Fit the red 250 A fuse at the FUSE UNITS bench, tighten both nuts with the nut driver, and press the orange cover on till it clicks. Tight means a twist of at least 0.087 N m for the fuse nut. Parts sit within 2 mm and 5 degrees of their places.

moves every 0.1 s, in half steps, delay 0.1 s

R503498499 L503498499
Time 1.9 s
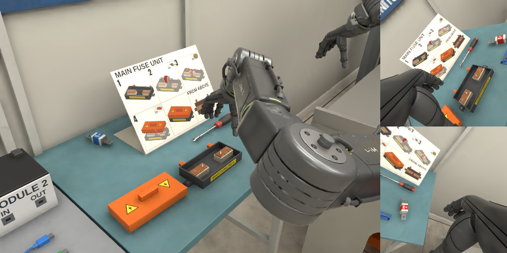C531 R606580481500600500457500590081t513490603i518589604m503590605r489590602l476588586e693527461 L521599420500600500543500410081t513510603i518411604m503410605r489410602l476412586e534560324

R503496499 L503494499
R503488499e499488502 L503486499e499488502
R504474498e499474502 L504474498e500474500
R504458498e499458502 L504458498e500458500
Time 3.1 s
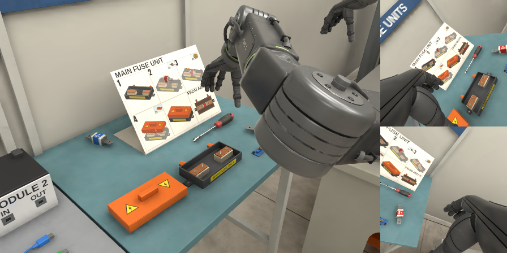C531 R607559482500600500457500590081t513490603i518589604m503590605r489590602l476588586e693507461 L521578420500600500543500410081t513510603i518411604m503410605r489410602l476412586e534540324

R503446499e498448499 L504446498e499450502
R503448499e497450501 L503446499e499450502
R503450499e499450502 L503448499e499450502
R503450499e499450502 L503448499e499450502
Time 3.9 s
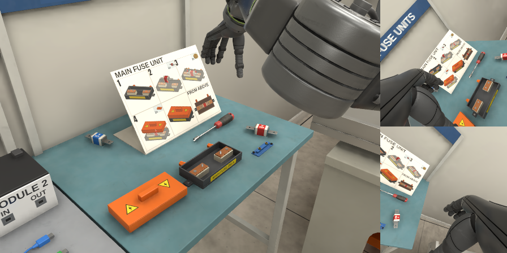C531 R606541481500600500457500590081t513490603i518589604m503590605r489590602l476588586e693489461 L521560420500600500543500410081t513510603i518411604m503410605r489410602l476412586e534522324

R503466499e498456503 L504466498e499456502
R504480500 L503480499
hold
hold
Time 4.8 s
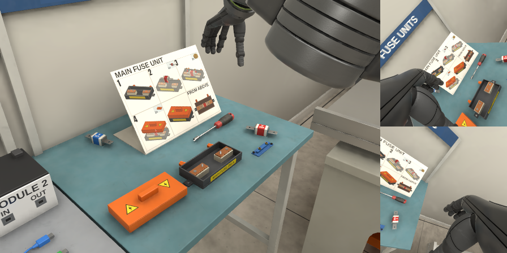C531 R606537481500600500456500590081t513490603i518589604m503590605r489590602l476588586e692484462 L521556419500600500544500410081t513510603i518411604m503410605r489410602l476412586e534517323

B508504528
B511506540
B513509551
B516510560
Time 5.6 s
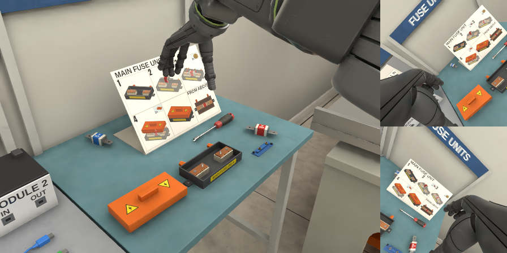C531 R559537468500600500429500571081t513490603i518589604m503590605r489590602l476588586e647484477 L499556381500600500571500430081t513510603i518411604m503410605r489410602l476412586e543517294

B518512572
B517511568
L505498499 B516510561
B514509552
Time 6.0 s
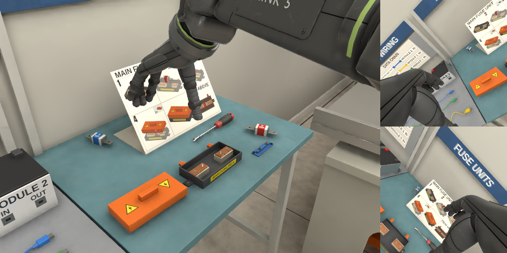C531 R533537451500600500416500554081t513490603i518589604m503590605r489590602l476588586e617484479 L492556354500600500584500446081t513510603i518411604m503410605r489410602l476412586e553517278

B511507541
B508504530
B504502517
hold
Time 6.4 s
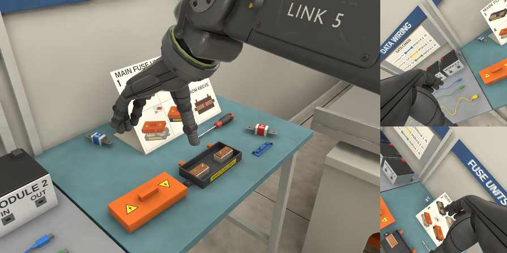C531 R522537441500600500411500546081t513490603i518589604m503590605r489590602l476588586e604484478 L491556341500600500589500454081t513510603i518411604m503410605r489410602l476412586e559516272

hold
hold
hold
hold
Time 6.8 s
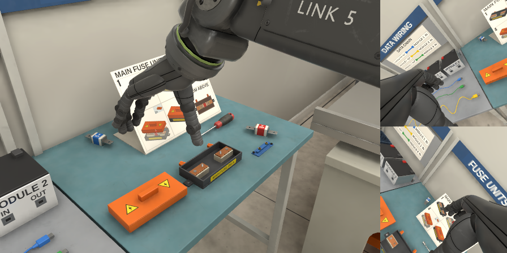C531 R523537442500600500411500546081t513490603i518589604m503590605r489590602l476588586e604484477 L492556341500600500589500454081t513510603i518411604m503410605r489410602l476412586e559517272

hold
R505504499496500500500
R509510494486500496500
R510520483472502492500e496512514
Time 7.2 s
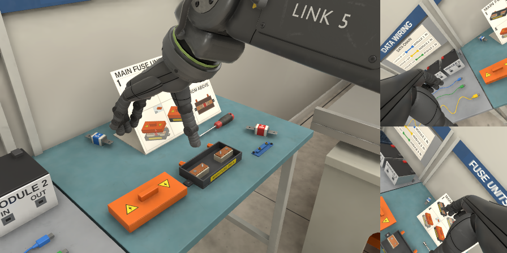C531 R522538441501600497411502546081t513490603i518589604m503590605r489590602l476588586e604484478 L491556341500600500589500454081t513510603i518411604m503410605r489410602l476412586e559517272

R511530474458502488500e496518519
R510534464443504486500e496524526
R509534454428508484500e497534536
R506524448413514482500e497542543
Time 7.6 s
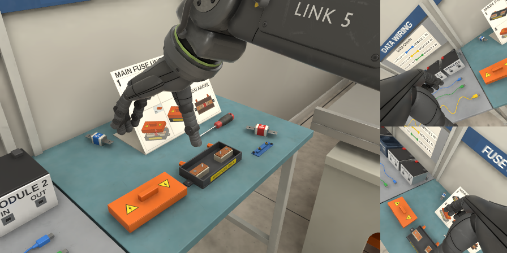C531 R524544434508594467413523544081t513490603i518589604m503590605r489590602l476588586e603488482 L491556341500600500589500454081t513510603i518411604m503410605r489410602l476412586e559517272

R500512446398524483500e499550548
R488494455387534483500e501558552
R472478473378546485500e506564555
R450464505372560483500e510572557
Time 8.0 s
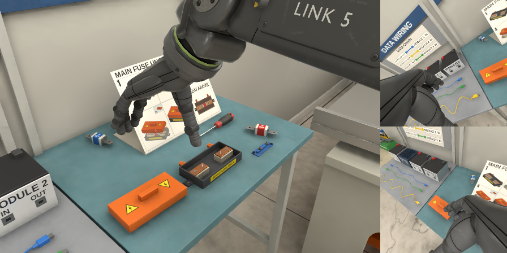C531 R522543423506554416425557532081t513490603i518589604m503590605r489590602l476588586e603497491 L491556341500600500589500454081t513510603i518411604m503410605r489410602l476412586e559517272

R430462546369578481500e515578556
R412474599369594477500e520586556
R404504655373610470500e526588553
R412546706378624461500e533588550
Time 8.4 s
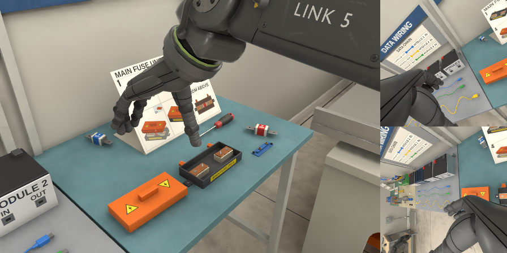C531 R506536436460484410445583509081t513490603i518589604m503590605r489590602l476588586e606511500 L491556341500600500589500454081t513510603i518411604m503410605r489410602l476412586e559517272

R438600748386634449500
R479654770396640437500e544584539
R528694767404638428500e547576531
R577716743408634421500e548570525
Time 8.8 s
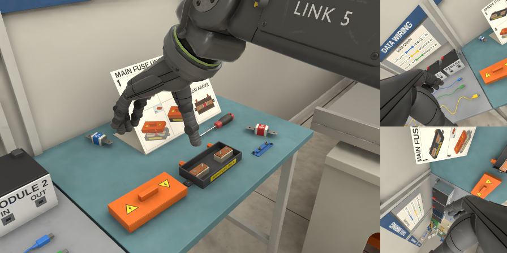C531 R497557483405472487474595482081t513490603i518589604m503590605r489590602l476588586e614525507 L491556341500600500589500454081t513510603i518411604m503410605r489410602l476412586e559516271

R620718706410626417500e551560519
R650706661412616418500e546550514
R667682615412604421500e548540510
R668652569412594425500e542534507
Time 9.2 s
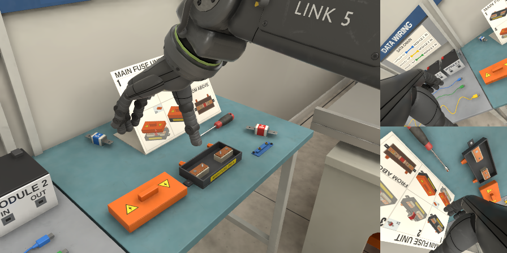C531 R520595516421529554492582444081t513490603i518589604m503590605r489590602l476588586e623535510 L491556341500600500589500454081t513510603i518411604m503410605r489410602l476412586e559517272

R663622531412582433500
R653594499414572438500
R636568477417562447500
R615542465422554455500
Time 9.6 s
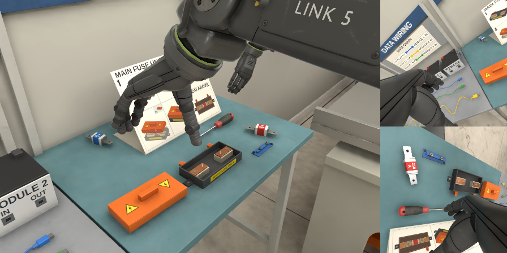C531 R548616519467579551485549414081t513490603i518589604m503590605r489590602l476588586e631540511 L491556342500600500589500454081t513510603i518411604m503410605r489410602l476412586e559516272

R596522458427546463500
R577506458434538470500
R561496462442530476500
R546490467452522483500
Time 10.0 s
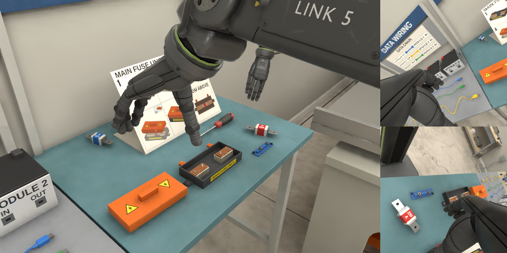C531 R563619511493598519469516406081t513490603i518589604m503590605r489590602l476588586e637542511 L491556341500600500589500454081t513510603i518411604m503410605r489410602l476412586e559517272

R532488475462518489500
R520490482472512492500
R513494489
R506496494492504498500
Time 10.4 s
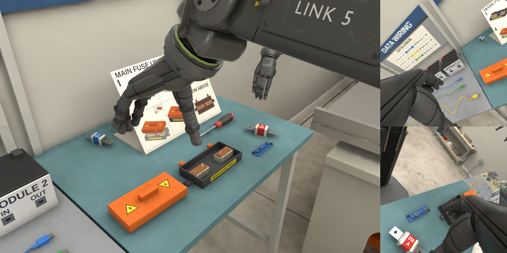C531 R568617507500600501462501408081t513490603i518589604m503590605r489590602l476588586e639543511 L491556342500600500589500454081t513510603i518411604m503410605r489410602l476412586e559517272

R504498498
hold
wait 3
R504498498
hold
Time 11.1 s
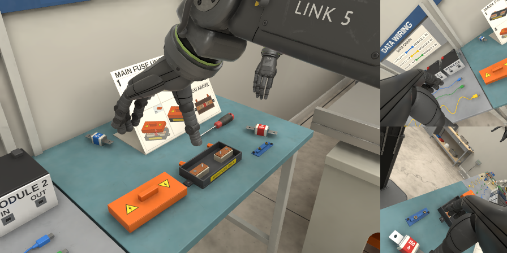C531 R568617507500600500461500408081t513490603i518589604m503590605r489590602l476588586e639544511 L491556342500600500589500454081t513510603i518411604m503410605r489410602l476412586e559517272

hold
hold
R501516498t500501501i500499501m500498500r500498500l500499501
R501538498t500507501i500493501m500493500r500493500l500495503
R501566498t500511501i500488501m500488500r500488500l500491504e471514501
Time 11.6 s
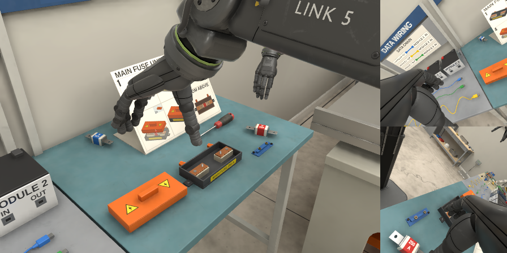C531 R568619506500600500461500408081t513491604i518588605m503589605r490589602l476587586e638544511 L491556341500600500589500454081t513510603i518411604m503410605r489410602l476412586e559517272

R502586501t500515501i500490500m500488500r500488500l501491504
R500598500502498501500t500513500i500494499m500488500r500488500l501492503
R503600499t500506500i500493499m500493500r500495500l500492502
R503584499t500505500i500497500m500495500r500495500l500493501
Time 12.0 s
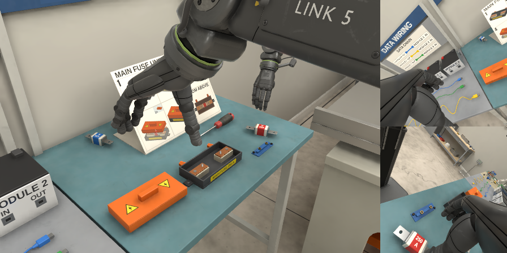C531 R568634506500600500461500408055t513506605i518575606m503574605r490574602l477576591e631550510 L491556342500600500589500454081t513510603i518411604m503410605r489410602l476412586e559516272

R504562498i500496500m500496500r500496500
R503536499i500499500m500499500
Rt500508500i500496500m500498500
R501504498t500499500i500501500m500499500
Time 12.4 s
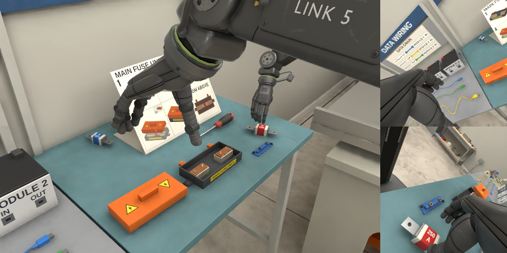C531 R568644506500600500462500408048t513510605i517571606m503570605r490569602l477571592e628554510 L491556342500600500589500454081t513510603i518411604m503410605r489410602l476412586e559516272

R501500498t500506500i500497500m500497500
Rt500497500i500499500m500499500
hold
R501506498m500501500
R501520498
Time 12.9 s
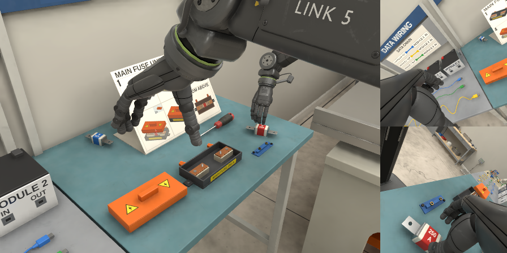C531 R568645506500600500462500408045t513511605i517568606m503568605r490569602l477571592e628555510 L491556341500600500589500454081t513510603i518411604m503410605r489410602l476412586e559516272

R501534498
R501546498
R503550499
R503546499
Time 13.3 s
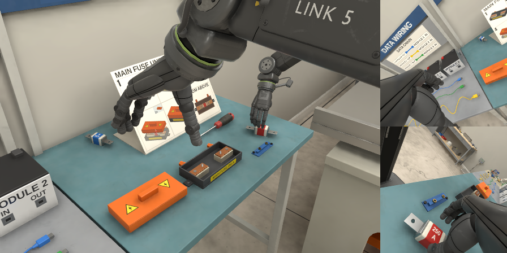C531 R568651506500600500462500408046t513510605i517568606m503569605r490569602l477571592e625559508 L491556341500600500589500454081t513510603i518411604m503410605r489410602l476412586e559516272

R502532501
hold
R503506499
hold
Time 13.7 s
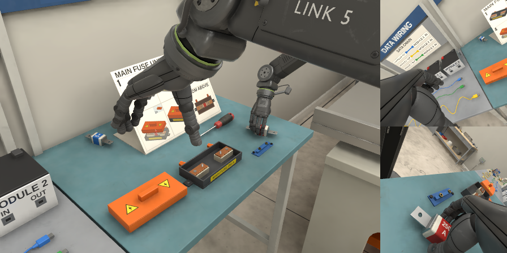C531 R568656506500600500462500408046t513510605i517568606m503569605r490569602l477571592e623562507 L491556342500600500589500454081t513510603i518411604m503410605r489410602l476412586e559516272

Rt500505500i500495500m500495500r500495500l500494500
R501498498
Ri500495500m500495500r500495500l500495500
Rt500504500i500494500m500495500r500495500l500495500
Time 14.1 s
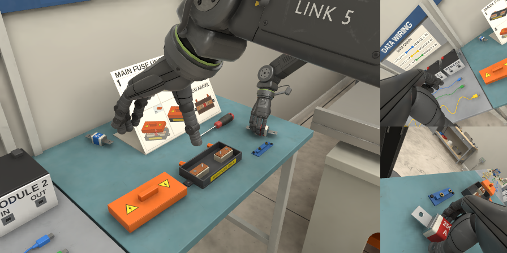C531 R568656506500600500462500408038t513514605i517564606m503564605r490565602l477565592e623562507 L491556341500600500589500454081t513510603i518411604m503410605r489410602l476412586e559516272

Rt500504500i500494500m500495500r500495500l500495500
Rt500504500i500494500m500495500r500495500l500495500
Rt500505500i500499500m500495500r500495500l500495500
Rt500502500i500498500m500499500r500494500l500494500
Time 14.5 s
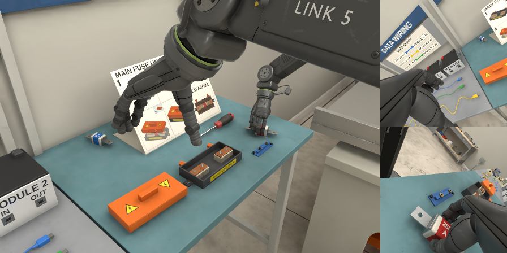C531 R568656506500600500462500408030t513517605i517559606m503559606r490559602l477560592e623562507 L491556341500600500589500454081t513510603i518411604m503410605r489410602l476412586e559516272

Rt500509498i500495499m500499499r500496500
Rt501516496i500491498m500497499r500498499
Rt501520494i500489497m500496498r500497499
hold
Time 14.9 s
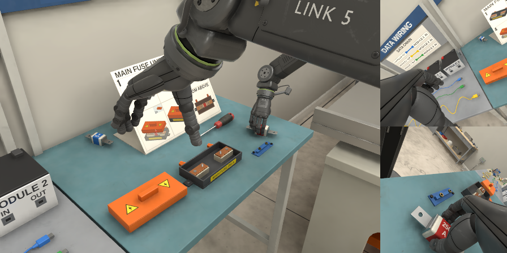C531 R568656506500600500462500408028t513518605i518558606m503558605r489558603l477554592e623562507 L491556341500600500589500454081t513510603i518411604m503410605r489410602l476412586e559516272

Rt500519495i500488497m500494499l500499500
hold
Rm500495499
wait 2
R503478499
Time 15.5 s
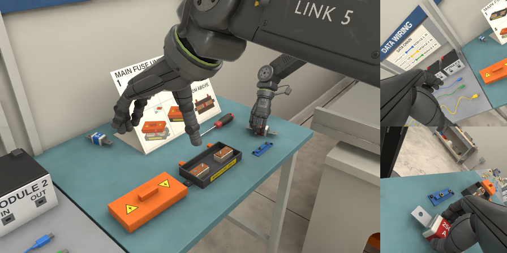C531 R568656506500600500462500408027t513518604i518558606m503558605r489557602l477553592e623562507 L491556341500600500589500454081t513510603i518411604m503410605r489410602l476412586e559516272

R499456497500504500500
R488428488500514500500
R474414473500528500500
R459416456500548500500
